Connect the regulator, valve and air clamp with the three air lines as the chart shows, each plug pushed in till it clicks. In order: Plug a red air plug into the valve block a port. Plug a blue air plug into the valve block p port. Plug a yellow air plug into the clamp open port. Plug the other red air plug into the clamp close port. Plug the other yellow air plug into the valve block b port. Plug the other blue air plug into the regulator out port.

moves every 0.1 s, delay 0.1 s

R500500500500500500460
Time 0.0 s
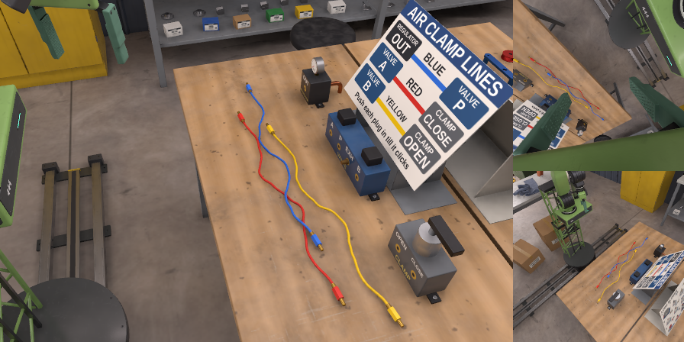C547 R432598406505600504402504519104e353448395

R502502500499498500460
R505505500499495500460
R510510501498490499460
R515515502496485499460
R520519504495481499460
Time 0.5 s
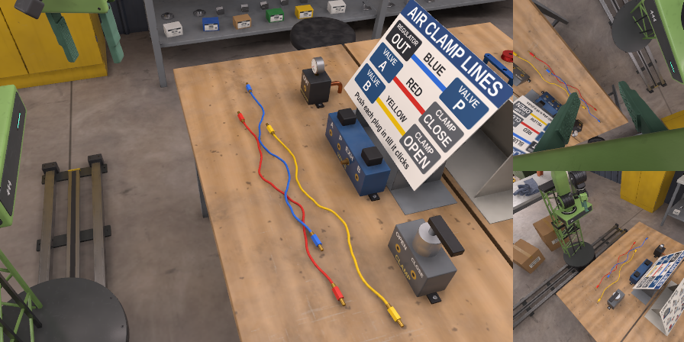C547 R436602406506600501400506505053e362448396

R524523506495478498471
R524525507496477498500
R523526509496476499500
R523526510496476499500
R521527511497476499500
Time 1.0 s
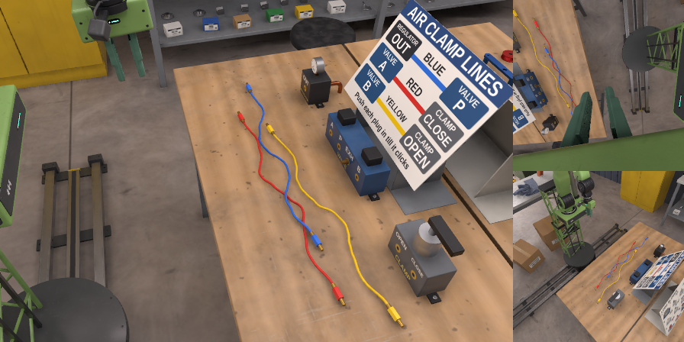C547 R449616411508600495408506461024e387452402

R519528513498476499500
R518529514498476499500
R517529515498476499500
R515529516499476499500
R515529518500476499500
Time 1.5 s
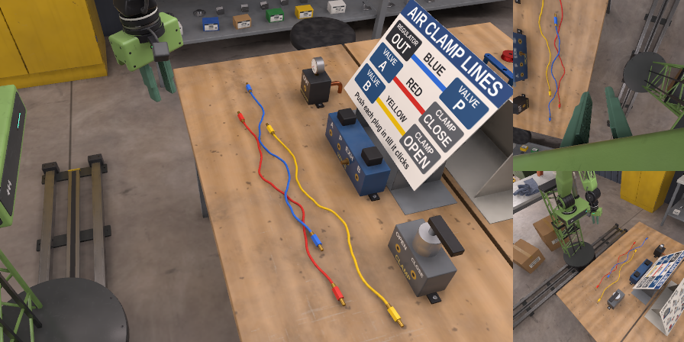C547 R458632419512599496435505424024e411461411

R516529520501476499500
R518528523502476499500
R520527524502476498500
R520526525503476497500
R520526527503476497500
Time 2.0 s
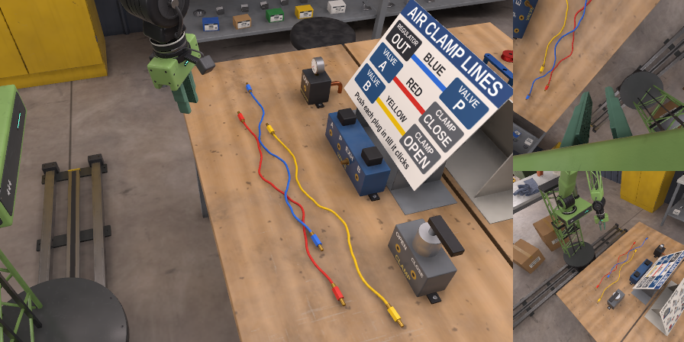C547 R468647431514599505475508403024e433472420

R519526528503476497500
R518526529504476497500
R517525530505476496500
R517524531505476496500
R516524532505477496500
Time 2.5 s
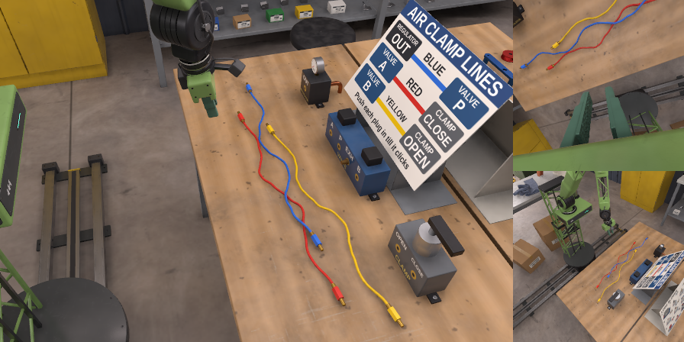C547 R478661447515597519522515404024e450486429

R515523533506477496500
R513523533507477495500
R512522533507477495500
R511521533507477495500
R510521533508478494500
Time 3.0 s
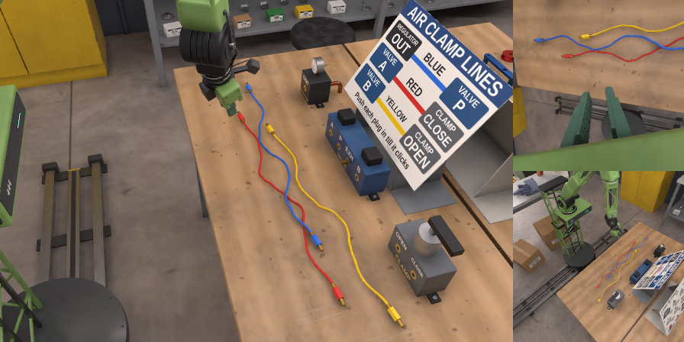C547 R485674465511593535562522424024e464500438

R509520533509478494500
R508519533509478494500
R507518532509478494500
R506518532509478494500
R505517531509479493500
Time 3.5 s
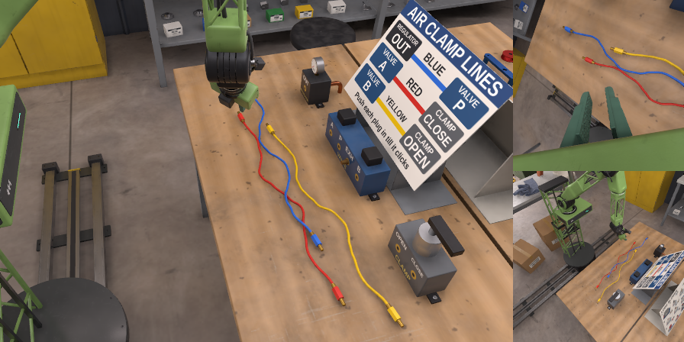C547 R489684483502585552589522460024e475516445

R503516531510479493500
R502516530511479493500
R502516528511479493500
R500514527511479493500
R499513526512480493500
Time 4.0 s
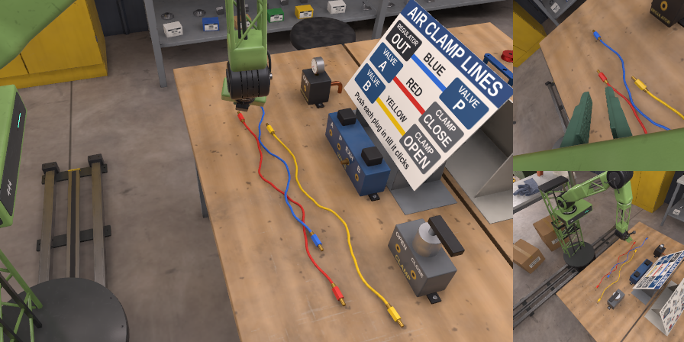C547 R489694501487573567599512507024e484531452

R499513523511481494500
R499512520510483494500
R498509515508487495500
R499506510506491497500
R499503505504495498500
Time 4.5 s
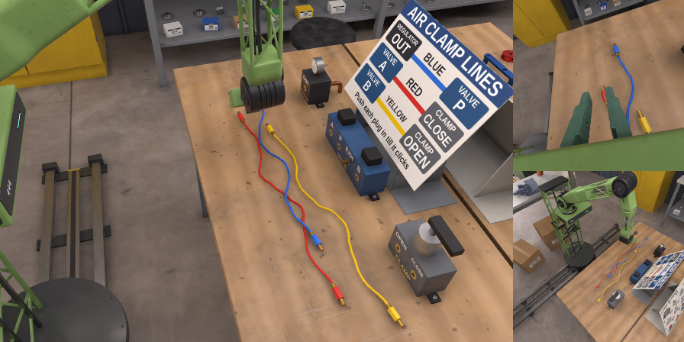C547 R489699509475565572595501532024e489543457

hold
hold
hold
hold
R500505502
R499511504
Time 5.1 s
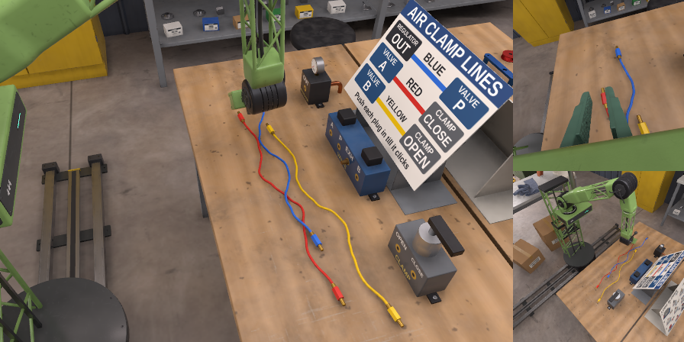C547 R488700510475564573594500533024e490545457

R498519506
R498524507
R499526507
R499525506
R499521504
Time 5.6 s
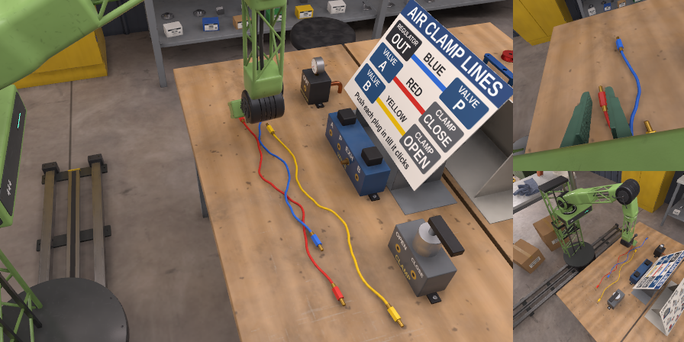C547 R488712513474564573594500533024e493556462

R499518502
R500514501
R500511500
R500506500
hold
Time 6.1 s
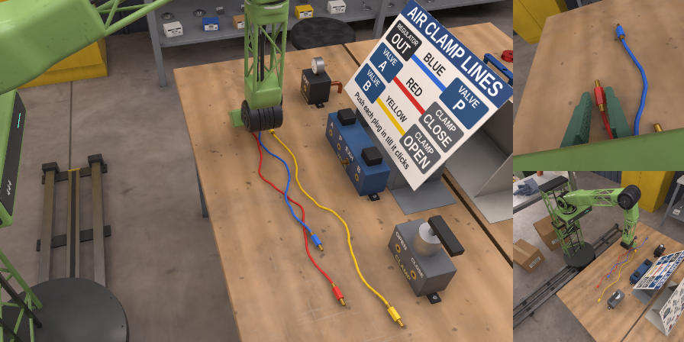C547 R487719514475564573594500533024e495563464

hold
R500500500500500500476
hold
hold
hold
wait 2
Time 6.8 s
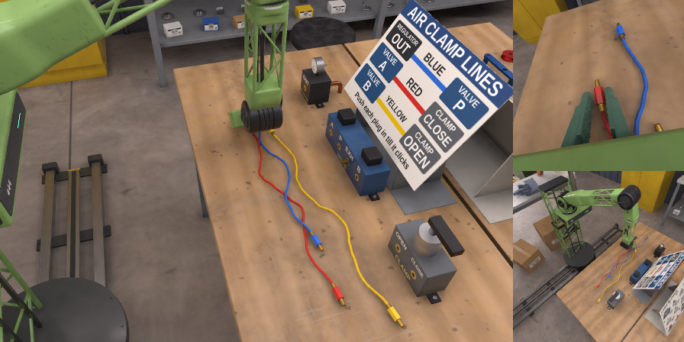C547 R487719514475564573594500533015e495563464

hold
hold
hold
hold
R501492500500501500500
R502484499500503500500
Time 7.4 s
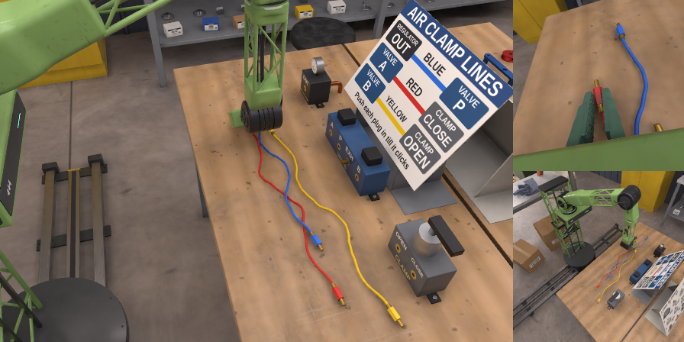C547 R487718514475564573595500533014e495562464

R505477498500509500500
R510475496500516501500
R517474492500521500500
R522476487500525500500
R526482484500526500500
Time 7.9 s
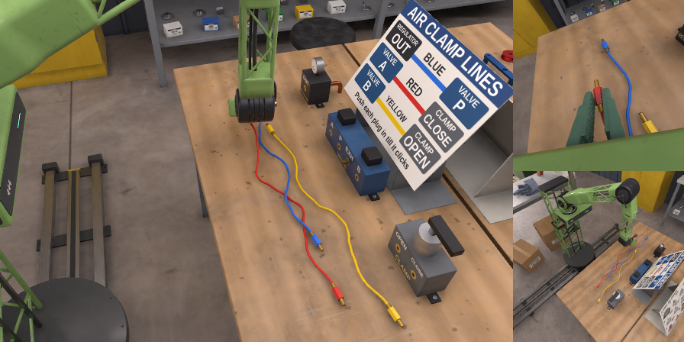C547 R493706511495564577600500507014e491549459

R528488482500526500500
R529493481500527500500
R529497480500527499500
R528500480500527499500
R528500479500527500500
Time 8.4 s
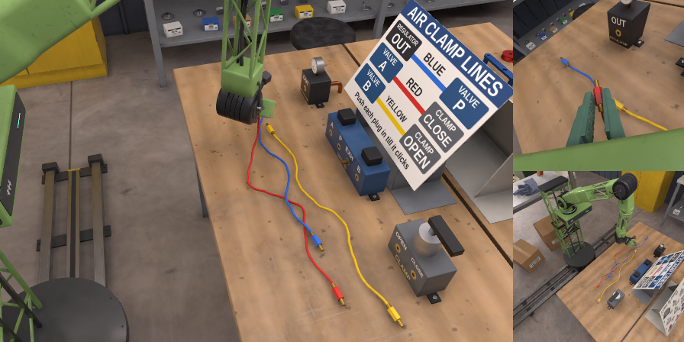C547 R510701500535563569589501454014e490545457

R528500478499527500500
R528500478499527499500
R529500478499528499500
R529500477500527500500
R528500479500525500500
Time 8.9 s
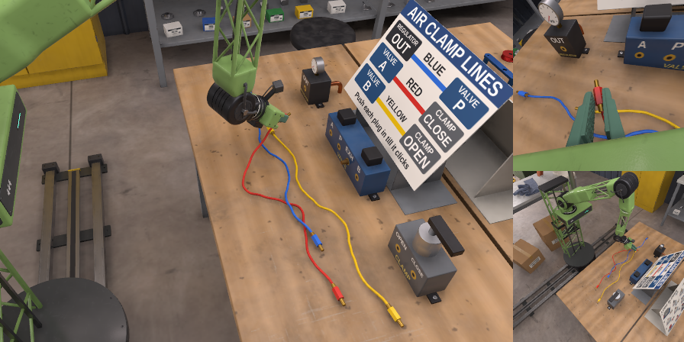C547 R524700489562564546559500420014e488545461

R527500482499522500500
R523500487499517500500
R519500491500513500500
R515501495500509500500
R510501498499506500500
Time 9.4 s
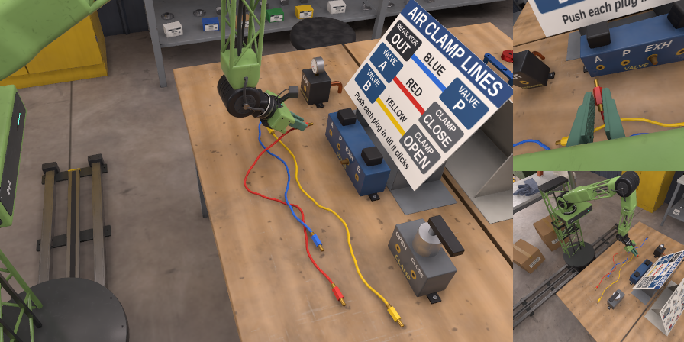C547 R537700481573564524530501405014e486544464

R505500500
R501500501500501500500
R500500500
hold
hold
hold
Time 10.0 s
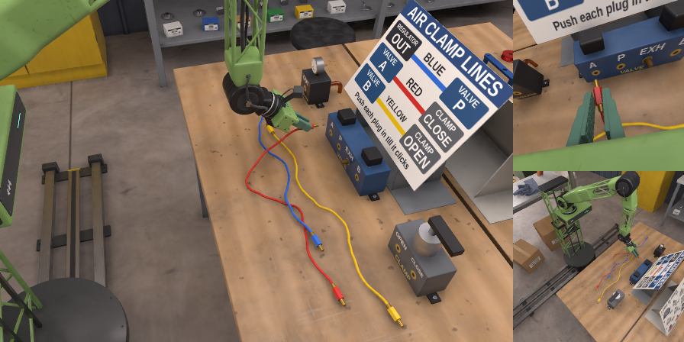C547 R539701481574564520526500404014e486545465

hold
R503504501
R506509502
R509516504
R512519505
R514517505
R514513505
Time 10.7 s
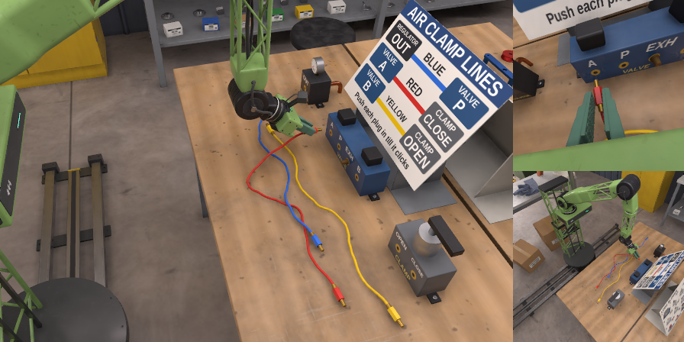C547 R543708482574564520526500404014e490553466

R512507504
R509503503
R505501501
hold
hold
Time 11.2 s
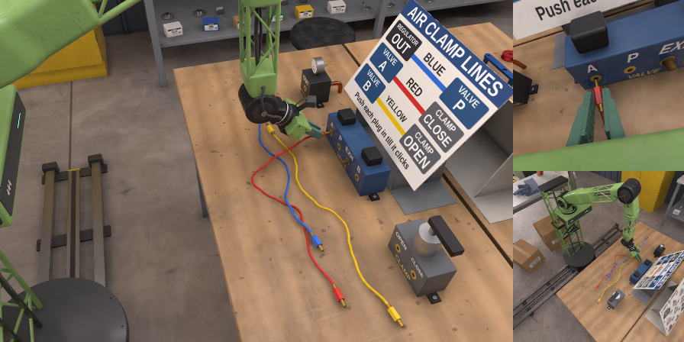C547 R548711484574564520526500404014e491555466

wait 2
R501500500
R503500501
R504500501
R505500502
R505500502
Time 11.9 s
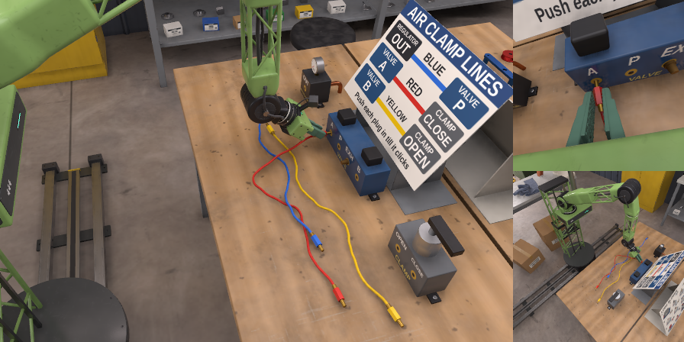C547 R550711484574564520526500404014e491555465

R506500502
R507500502500500499500
R507500502
R506500502
R508500503
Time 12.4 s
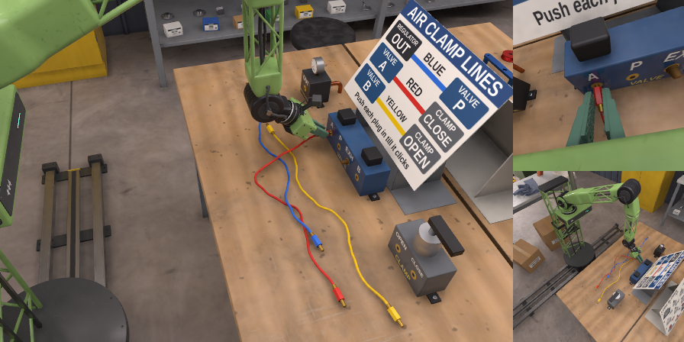C547 R552711485574564520526500403014e491555465

R509500503
R509500503
R507500502
R508500503
R510499503
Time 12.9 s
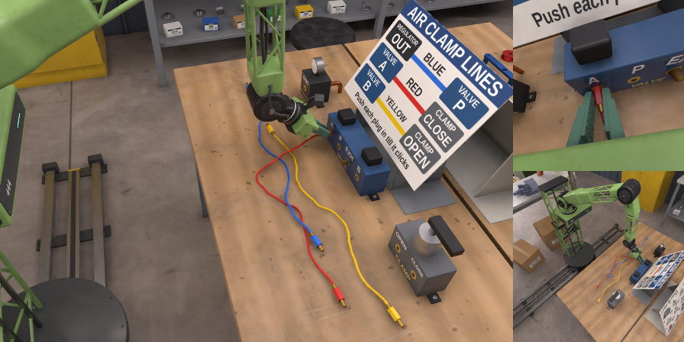C547 R553711485573565520526500403014e491555465

R511499503
R500500500500500500500
R499500500500500499500
hold
hold
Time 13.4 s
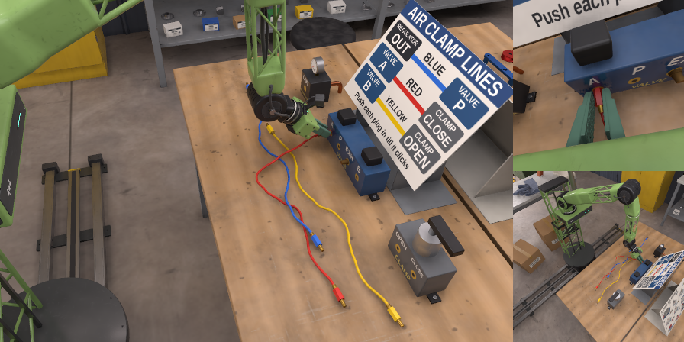C547 R553711485574565520526500404014e491555465

hold
hold
R499500499501500499500
R498499499
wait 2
R498500499500500500512
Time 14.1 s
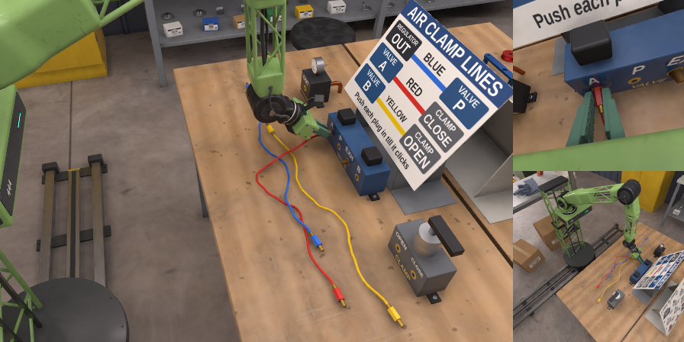C547 R553711485574564521527500404014e492556465

R499500499
hold
R500498500
R497494499
R492488496500501500500
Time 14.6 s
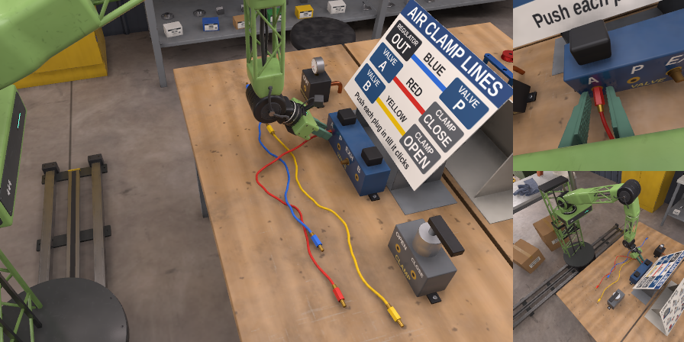C547 R552710485574564521527500404026e491555465

R488480488500504500500
R485476479500508500500
R485478463499516500497
R488485451499522500500
R491493446500525500500
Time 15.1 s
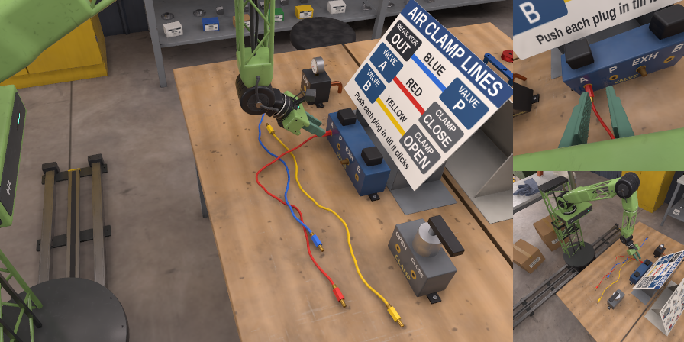C547 R546700472577564507509500400023e487544462

R493498446500526500500
R494501449499526500500
R495501450499526500500
R494501450499527500500
R493501451499527499500
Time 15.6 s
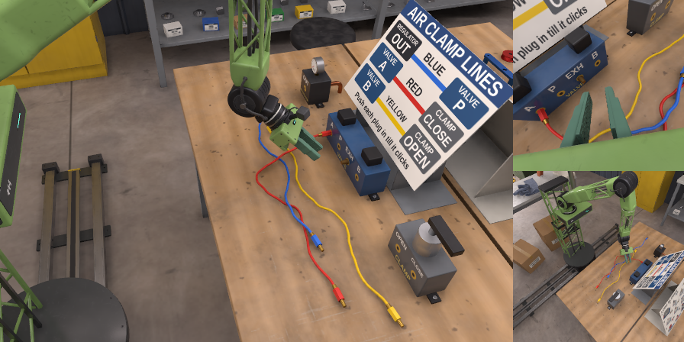C547 R542699444572564472463500407023e489543458

R493501452499526499500
R492502451499526500500
R491502448500527500500
R491502448500526500500
R491504450499523501500
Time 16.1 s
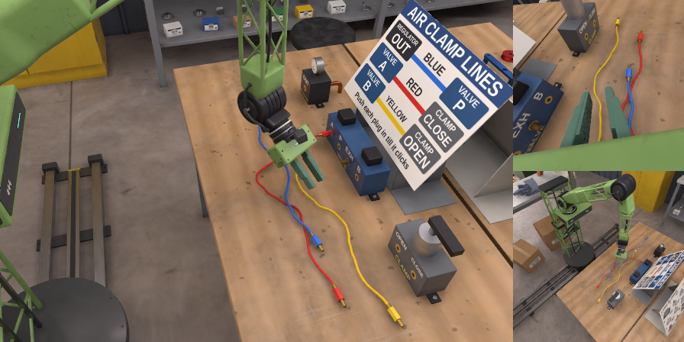C547 R538699417551563441424501435023e493545448

R491506455499520501500
R494508468500515500500
R496508481500509500500
R498505491499504500500
R500502497
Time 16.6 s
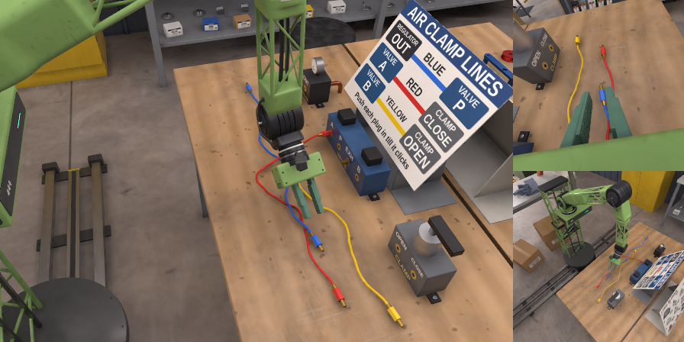C547 R534703399532563429409500458023e498548439

hold
hold
hold
R502504497
R504508494
R507514489501500500500
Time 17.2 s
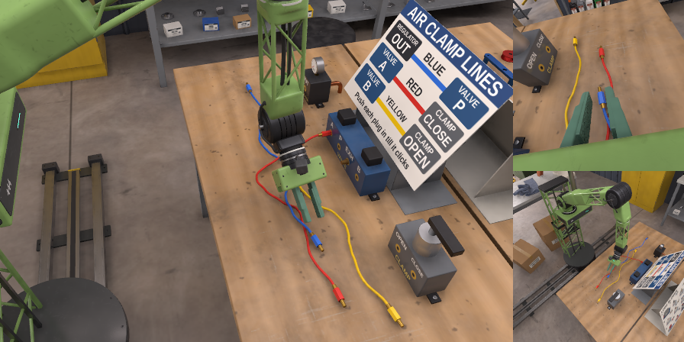C547 R535705398532563429409499458023e499550438

R509518487
R509520487
R508520490500499500500
R505518492
R503515494
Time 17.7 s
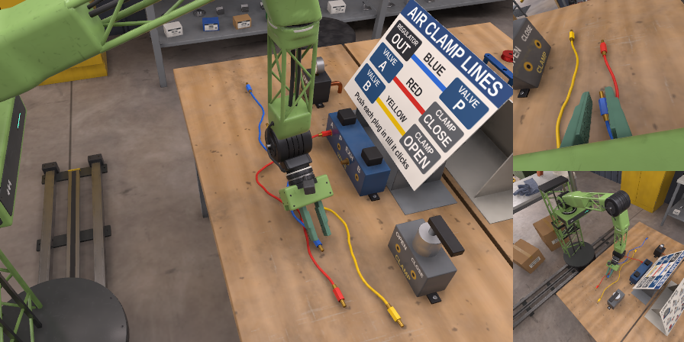C547 R539715392532563430409499458023e505560433

R502513497
R501511500
R498506504
R494501507
R493500509
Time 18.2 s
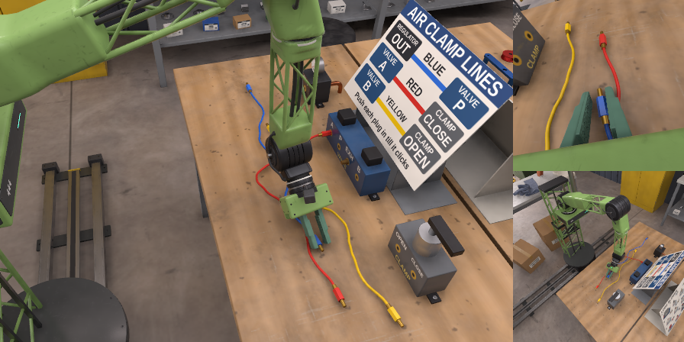C547 R539719393533563430409500458023e506564434

R495500510
hold
R499500503
hold
R500500500500500500477
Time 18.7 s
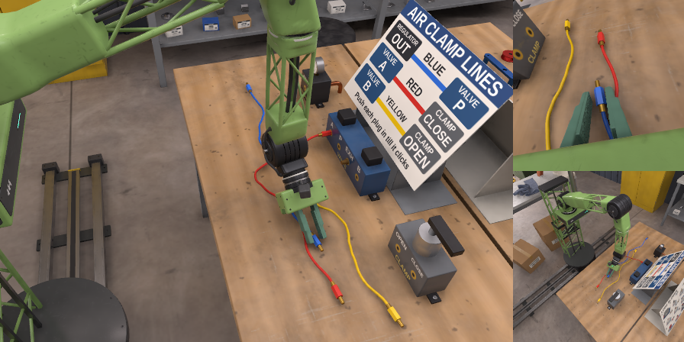C547 R537719395533563430409500458023e505564437

hold
hold
hold
hold
hold
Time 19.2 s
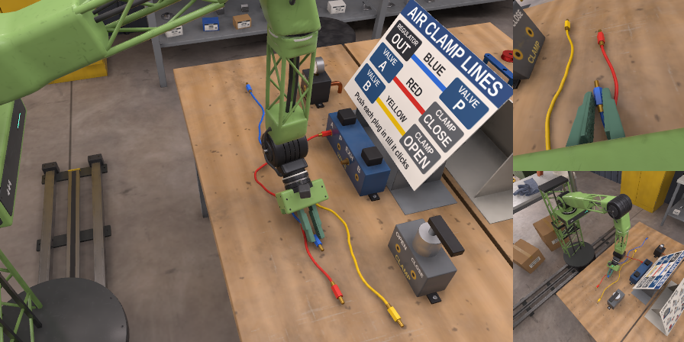C547 R537719395533563430409500458014e505564437

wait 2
R500493501
R500484503500498500500
R501474508501492499500
R503468514500485500500
R504469526500480500500
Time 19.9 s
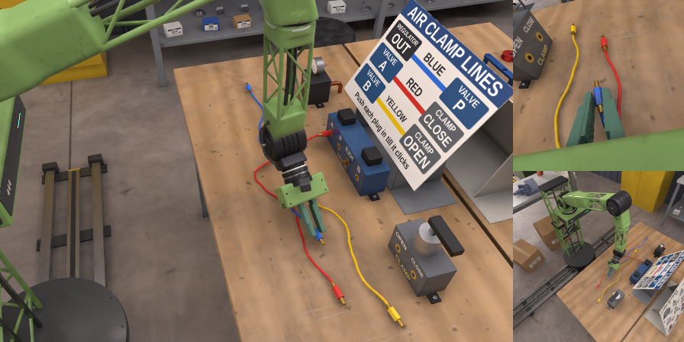C547 R538711398539563433413501450014e501554437

R504475537500477500500
R503484543500475500500
R503492544500475500500
R503497544500475499500
R503500545501475499500
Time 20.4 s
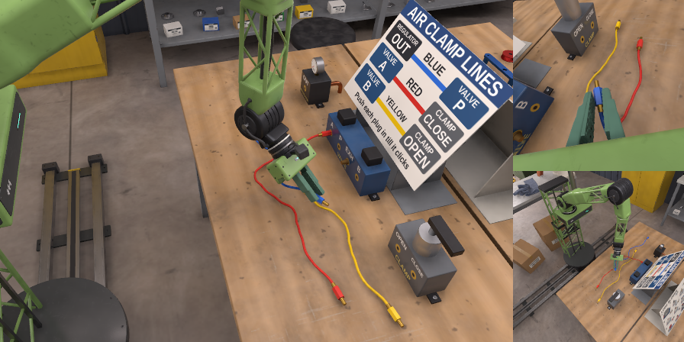C547 R540701421566563459447500415014e495545446

R502500545501474500500
R501500544500474500500
R500500546500474500500
R500501547501475500500
R501500547501476500500
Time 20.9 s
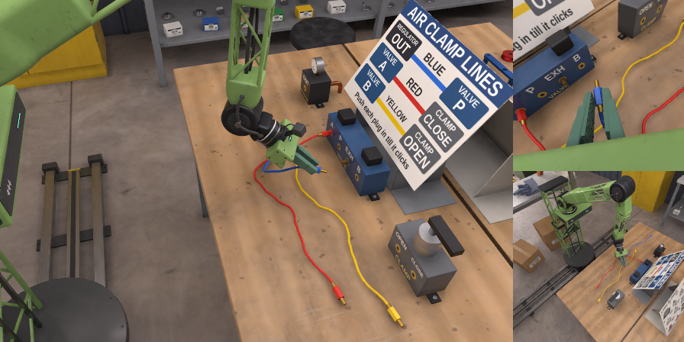C547 R540701446577563493491500400014e493545451

R502500547500477500500
R505500542500480500500
R507500533501484500500
R509500521501490500500
R509500511500494500500
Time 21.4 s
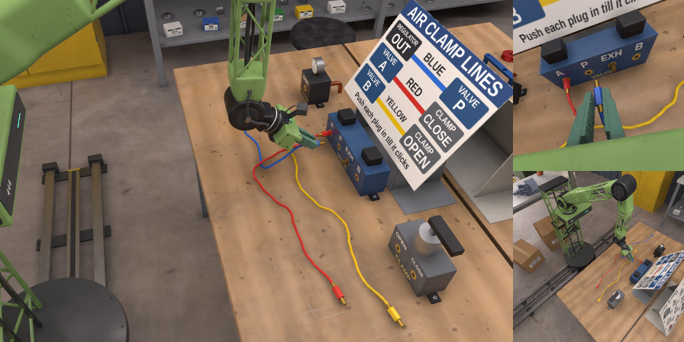C547 R542700465576563517522500403014e492545453

R506500505500497500500
hold
hold
hold
hold
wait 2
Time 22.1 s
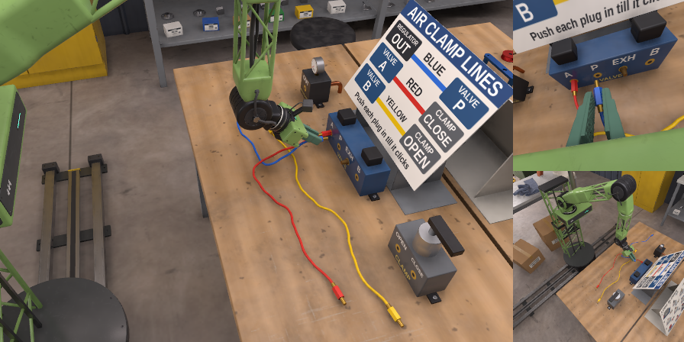C547 R544700467575563520526500403014e492545453

R502505500
R503510501
R506516502
R508518502
R510517502
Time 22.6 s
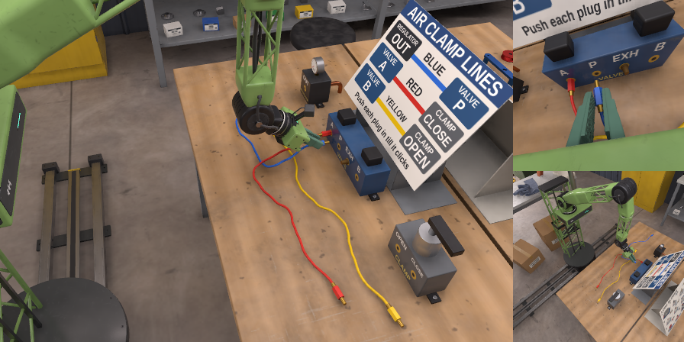C547 R547707468575563520526500403014e495551453

R511514503
R510507503
R508503502
R504501501
hold
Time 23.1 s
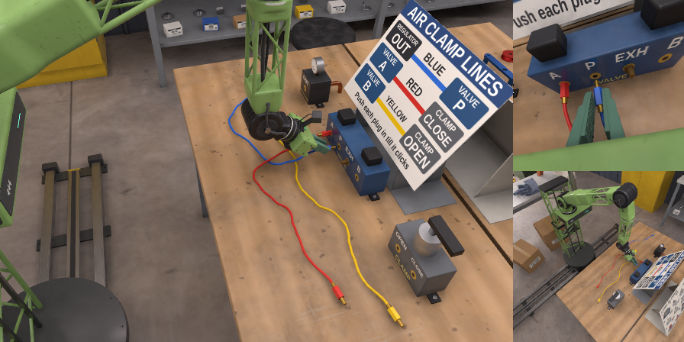C547 R551711469575563520526500403014e497555453

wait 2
R501500500
R504500501
R505500502
R505500502500499500500
R505500501
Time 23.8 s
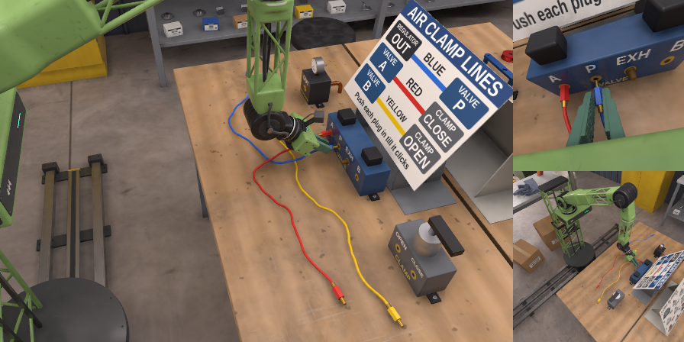C547 R553711470575563520526500403014e497556453

R506500501
R506500501
R506500501
R507500502
R507500502
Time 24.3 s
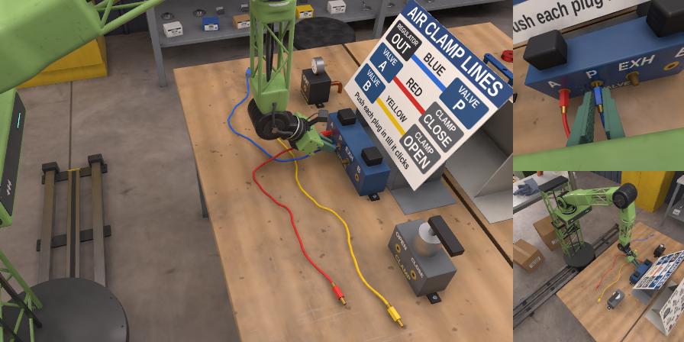C547 R555711470575563521527500404014e497556453

R506500502
R507500502
R508500502
R509499502
R510499503
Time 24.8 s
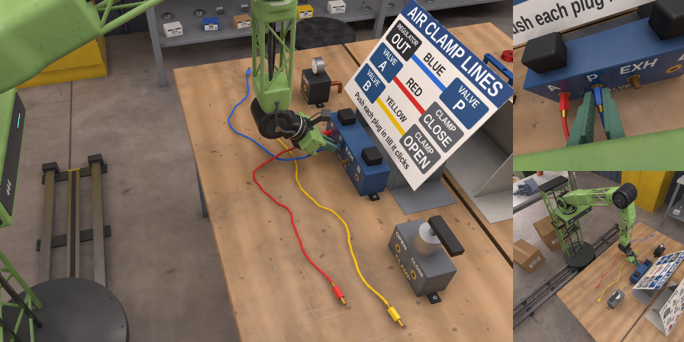C547 R557711471574564521527500404014e497556453

R508499502
R509499502
R510499503
R500500500500500500500
R500500500501500499500
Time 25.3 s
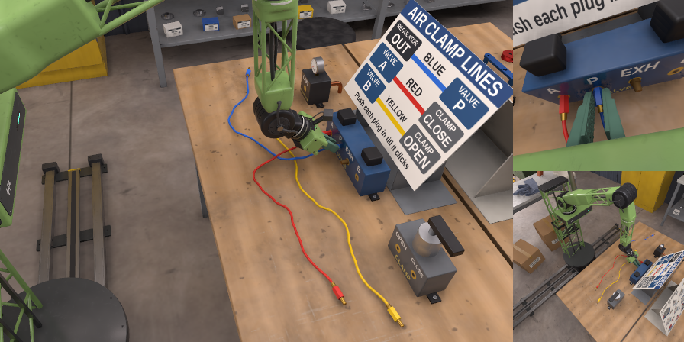C547 R557711471574564521527500404014e497555452

hold
hold
hold
hold
R499499500500501499500
hold
